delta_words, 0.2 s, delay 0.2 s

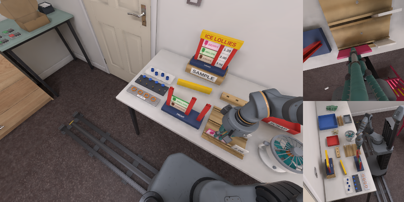R 329 605 192, 0 100 0, 100 0 -4, 12. Base. Camera 670, 0 84 54, 100 0 0

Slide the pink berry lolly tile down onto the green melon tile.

R left 11 up 86 away 10 tipaway 0 close 3 B500500500
